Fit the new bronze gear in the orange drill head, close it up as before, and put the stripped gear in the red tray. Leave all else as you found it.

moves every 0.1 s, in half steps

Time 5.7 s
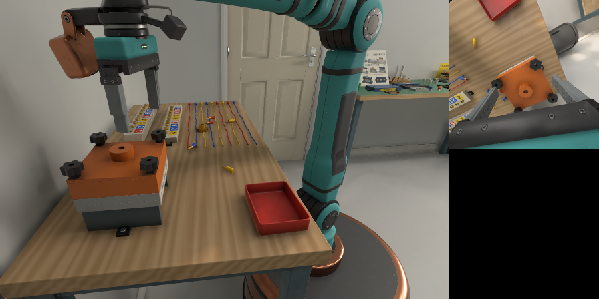C526 R463536350500600500485500401110

R502498501500500500460
R502494501500512500460
R502488501500532500460
R504482500500554500468
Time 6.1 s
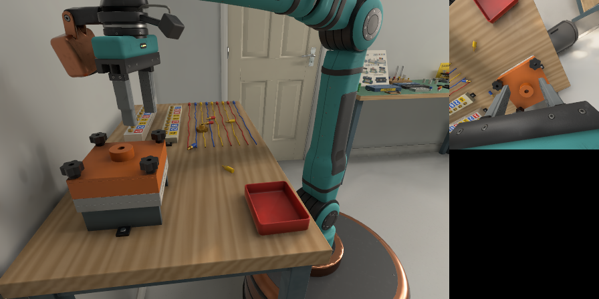C526 R463535349500600500481500402060

R504478500500570500500
R505480499500572500500
R504486498500566500500
R504490498500554500500
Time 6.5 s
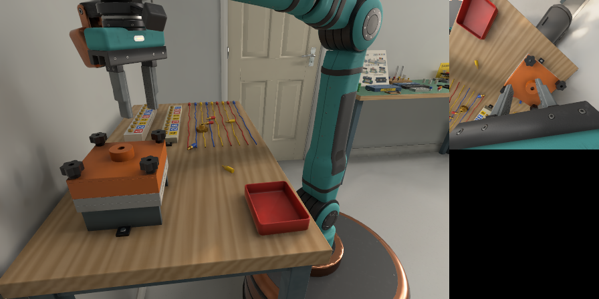C526 R463533349500600500444500417046

R504494498500546500500
R504494498500542500500
R504496498500542500500
R505500496500548500500
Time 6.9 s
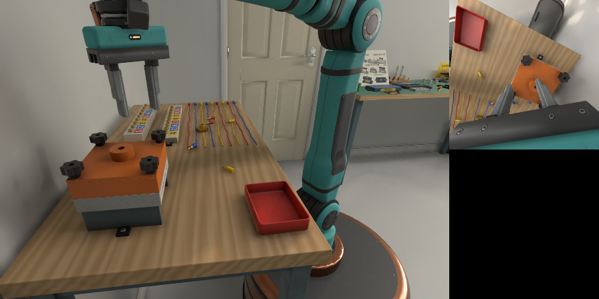C526 R463532348500600500426500432046

R507504492500558500500
R508512486500576500500
R510524480500596500500
R512538472500610500500
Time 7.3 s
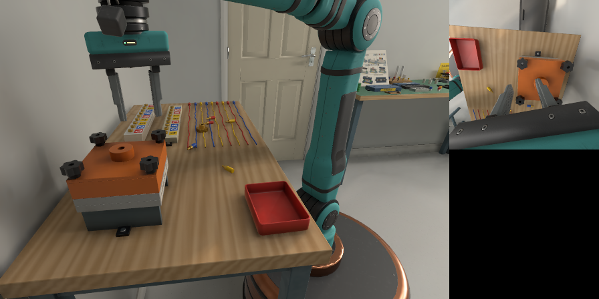C526 R464535346500600500406500467046

R514552469500620500500
R514558469500624500500
R515560471500626500500
R511556478500614500500
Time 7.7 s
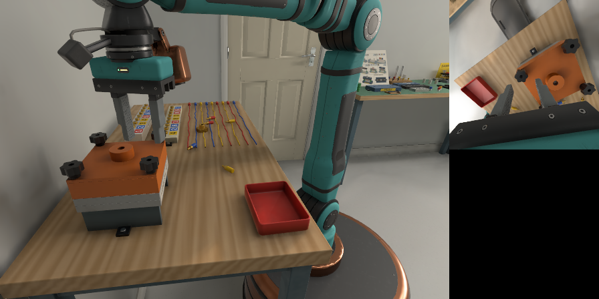C526 R465542342500600500402500522046

R509554485500596500500
R506550494500568500500
R505550499500540500500
R503540502
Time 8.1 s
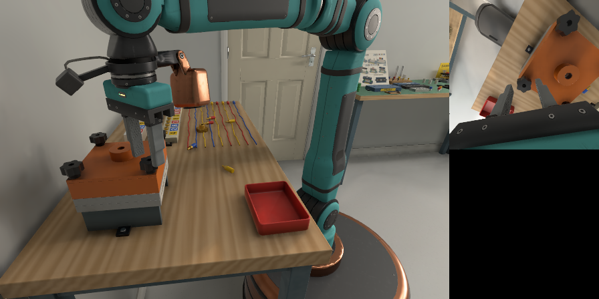C526 R466552340500600500422500562046

hold
R502510501
hold
hold
hold
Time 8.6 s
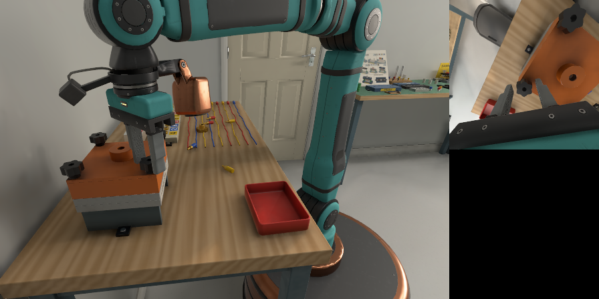C526 R466554340500600500422500563046

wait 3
R504494505
hold
hold
R503496502
hold
hold
R502498501500500500460
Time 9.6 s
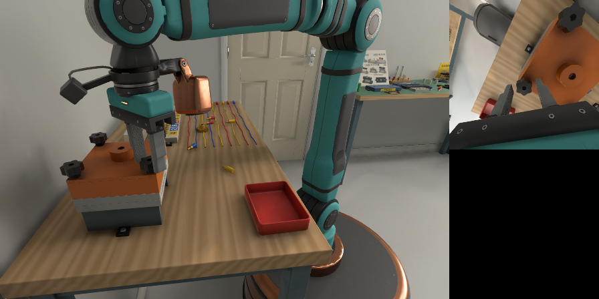C526 R467554340500600500422500563046

R502498501500500500460
R502498501500500500460
R503498502499500502470
R503498502499490502500
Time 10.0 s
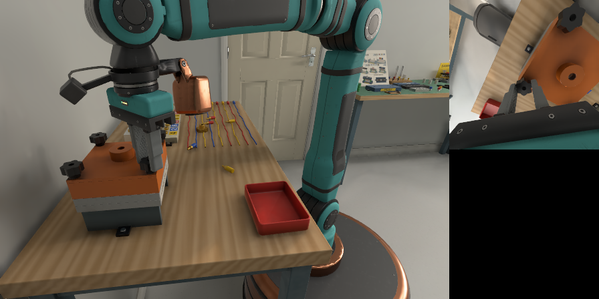C526 R467554340500600500422500563029

R503498502500450500500
R503498502500406500500
R503498502500368500500
R503498502500352500500
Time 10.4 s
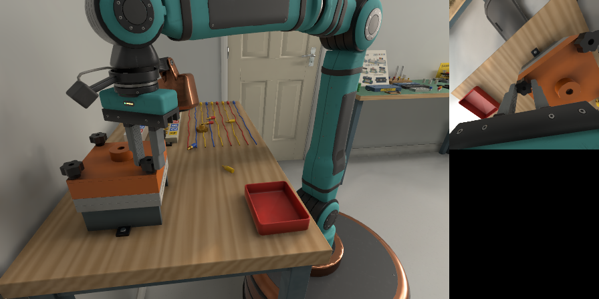C526 R467554340500600500403500522029

R503498502500346500500
R503498502500344500500
R503496502500342500500
R504496500500342500500
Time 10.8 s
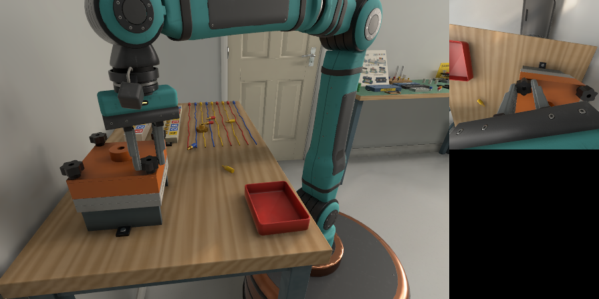C526 R466554340500600500417500445029

R504496500500342500500
R504496500500342500500
R504496500500342500500
R503496502500342500500
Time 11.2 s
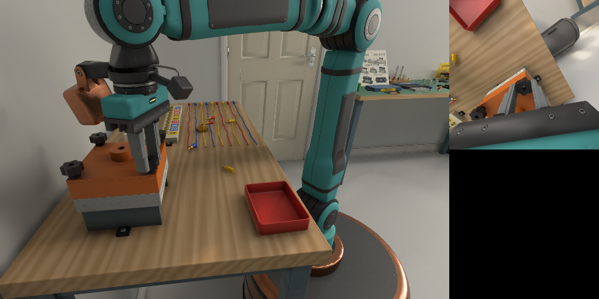C526 R466554340500600500484500401029

R503496502500342500500
R503496502500342500500
R503496502500344500500
R503496502500344500500
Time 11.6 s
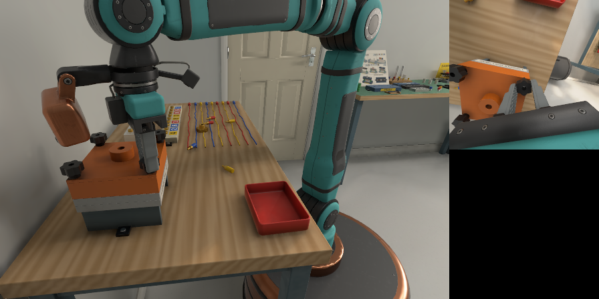C526 R466554340500600500562500421029

R503496502500344500500
R503496502500342500500
R503496502500342500500
R503496502500342500500
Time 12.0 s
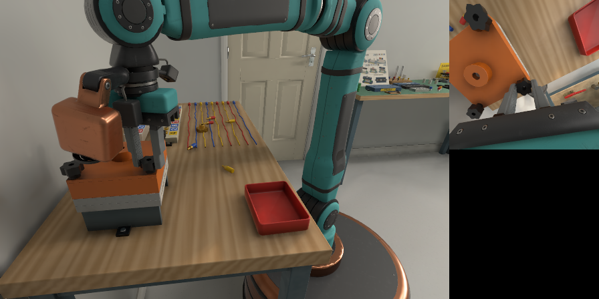C526 R466554340500600500600500492029

R502496504500344500500
R502496504500344500500
R502496504500344500500
R501496503500344500500
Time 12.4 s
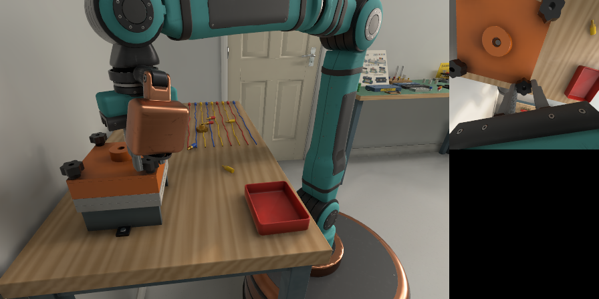C526 R467554340500600500574500567029

R501496503500342500500
R501496503500342500500
R501496503500342500500
R501496503500354500500
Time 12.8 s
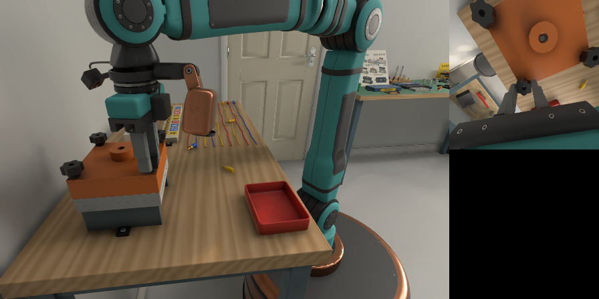C526 R467554340500600500500500600029

R501496503499394502500
hold
hold
hold
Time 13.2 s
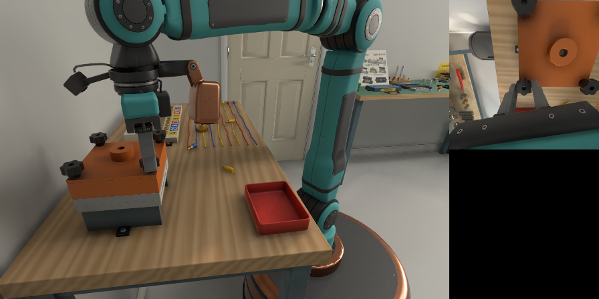C526 R467554340500600500465500594029

hold
hold
R500496500500546500511
R500498500500592500500
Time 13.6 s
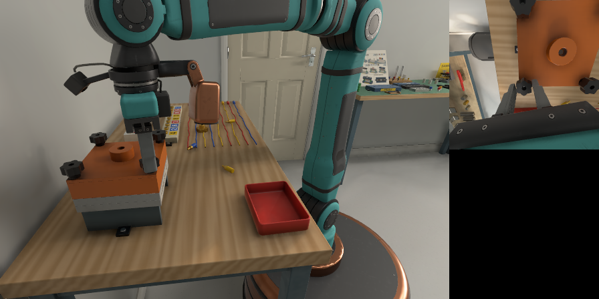C526 R467554340500600500472500596040

R500498500500632500500
R502498501499648502500
R503498502499654502500
R503496502499656502500
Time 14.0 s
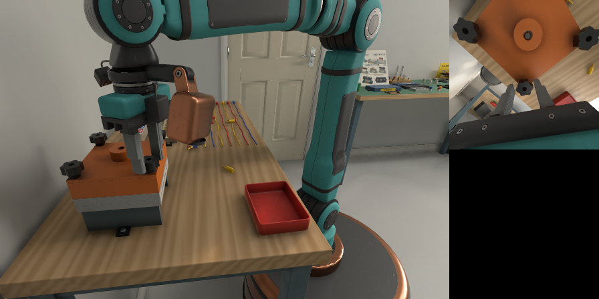C526 R466554340500600500546500589040

R503498502500656500500
R502498501500656500500
R502498501500656500500
R502498501499658502500
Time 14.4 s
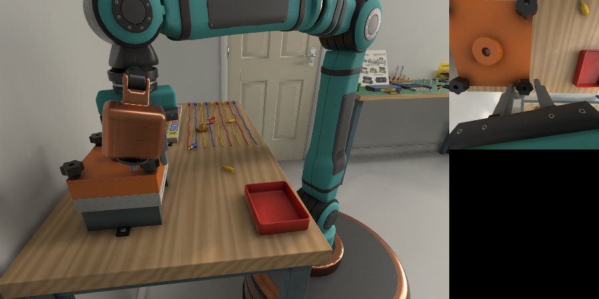C526 R466554340500600500596500526040

R503496502499658502500
R503498502499656502500
R503498502499656502500
R503498502500656500500
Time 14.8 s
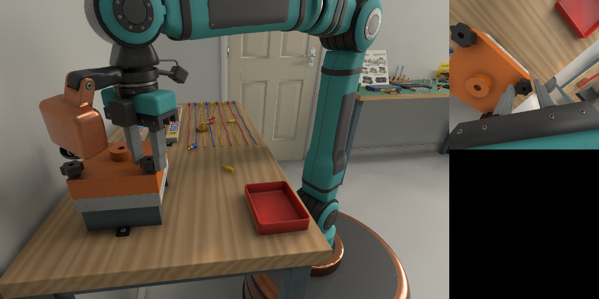C526 R466554340500600500590500456040

R502498501500656500500
R502496501500656500500
R502498501499656502500
R503498502499656502500
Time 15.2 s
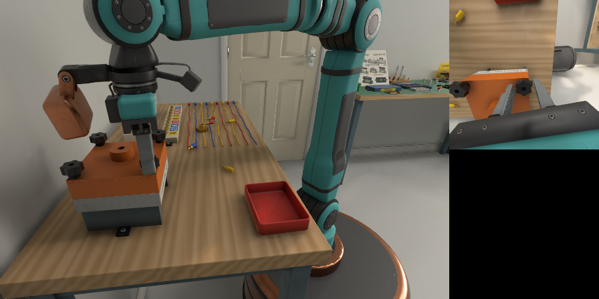C526 R466554340500600500519500402040

R503498502499656502500
R503498502500658500500
R502498501500658500500
R502498501500658500500
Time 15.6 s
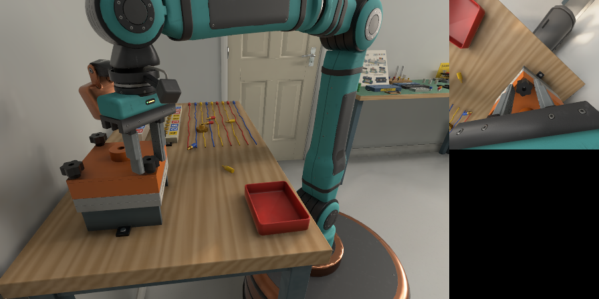C526 R466554340500600500441500420040

R501498503500656500500
R501498503500656500500
R502498504500656500500
R502498501500656500500
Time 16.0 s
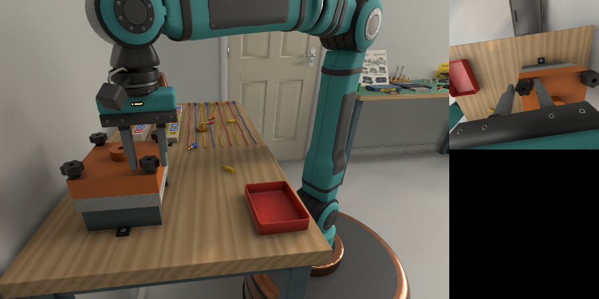C526 R466554340499600500401499489040

R503496502498656499500
R502496501498648499500
R502496501498610499500
R502498501500566500500
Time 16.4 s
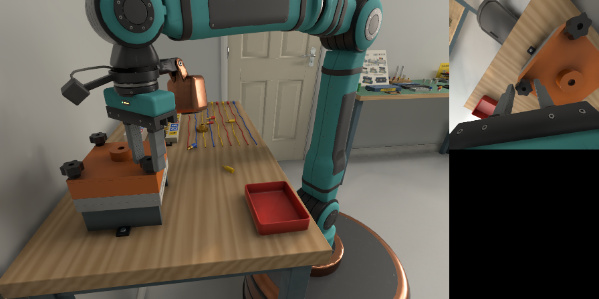C526 R466554340500600500415500553040

hold
R503498502500510500500
hold
hold
hold
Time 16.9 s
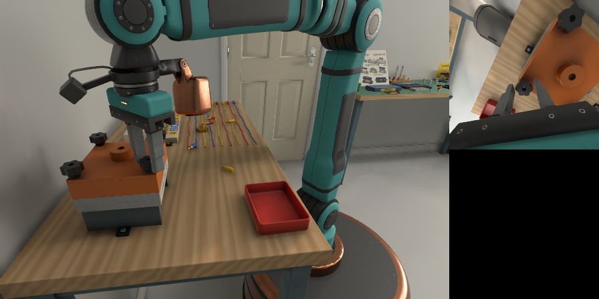C526 R466554340500600500423500563040

R502498501500454500460
R502498501500408500500
R502496501500368500500
R502496501500352500500
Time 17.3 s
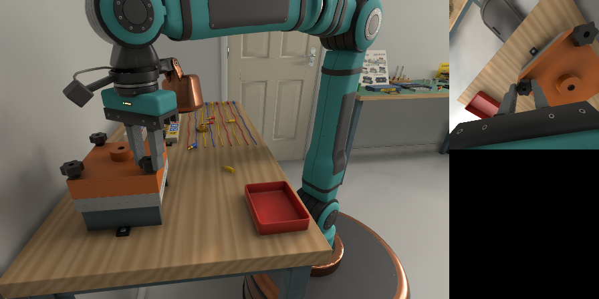C526 R466554340500600500406500534029

R502496501500346500500
R502496501500344500500
R502496501500344500500
R502496501500344500500
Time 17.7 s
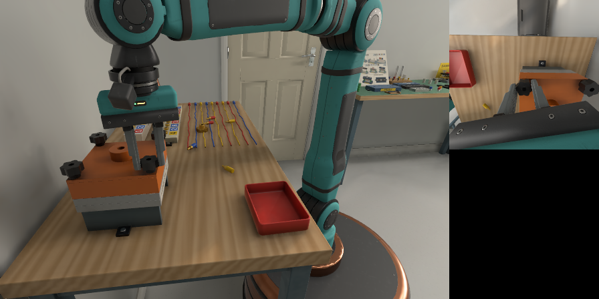C526 R466554340500600500407500464029

R502496501500342500500
R502496501500342500500
R502496501500342500500
R502496501500344500500
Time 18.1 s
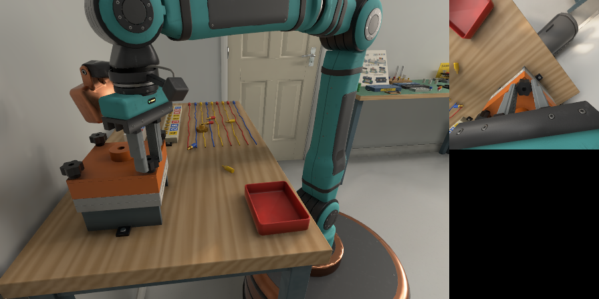C526 R467554340500600500463500407029

R502496501500344500500
R502496501500344500500
R502496501500344500500
R502496501500344500500
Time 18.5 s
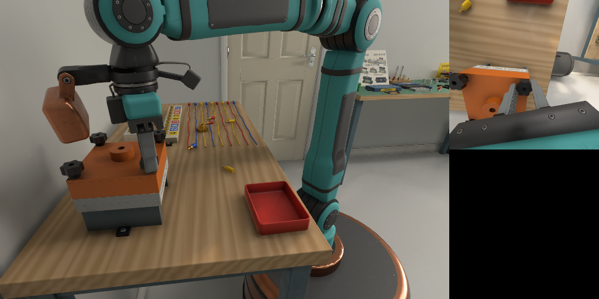C526 R467554340500600500552500414029

R502496501499344502500
R502496501499342502500
R502496501499342502500
R502496501500342500500
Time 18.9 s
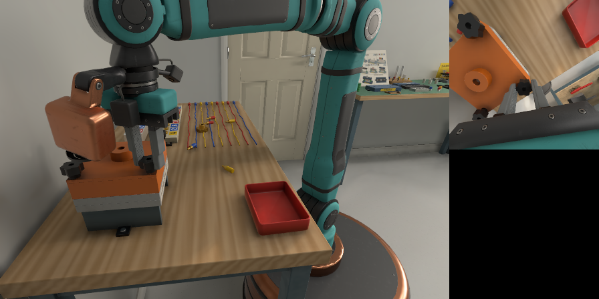C526 R466554340500600500598500480029

R502496501500344500500
R502496501500344500500
R502496501500344500500
R502496501500344500500
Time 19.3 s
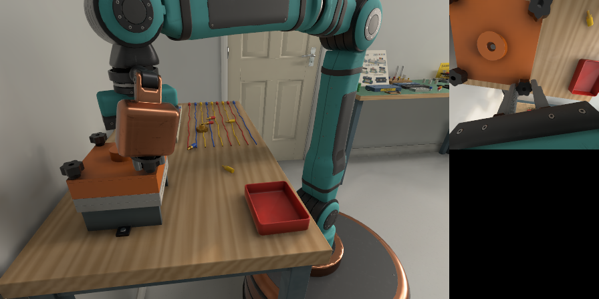C526 R466554340500600500581500558029

R502496501500344500500
R502496501500344500500
R502496501500342500500
R502496501500350500500
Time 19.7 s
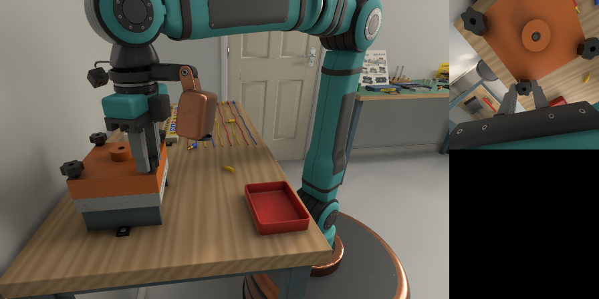C526 R466554340500600500513500599029

R502496501500388500500
R502496501500434500500
hold
hold
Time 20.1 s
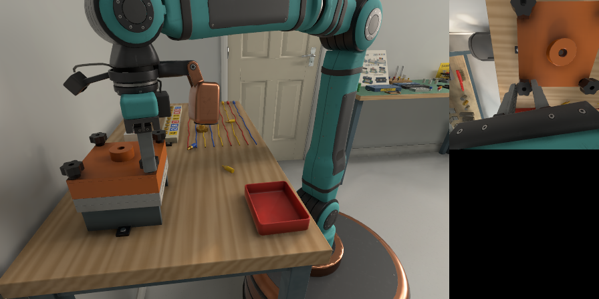C526 R466554340500600500466500594029

hold
hold
R502496501500546500511
R502496501500592500500
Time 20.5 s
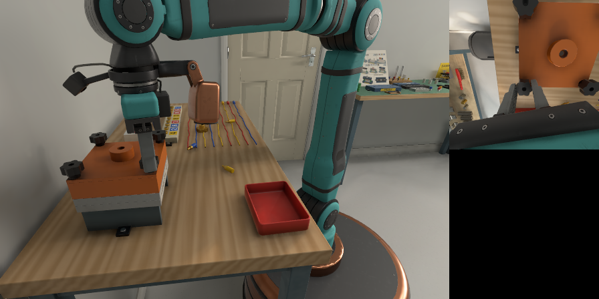C526 R466554340500600500467500594031

R502496501500632500500
R503498502500650500500
R503498502499654502500
R503498502499656502500
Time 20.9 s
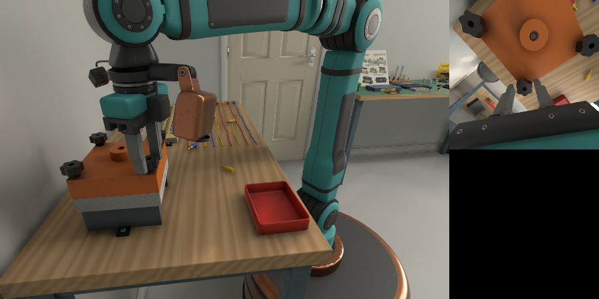C526 R466554340500600500537500593040

R503498502499656502500
R501498503497656501500
R501498503497656501500
R501496503498656499500
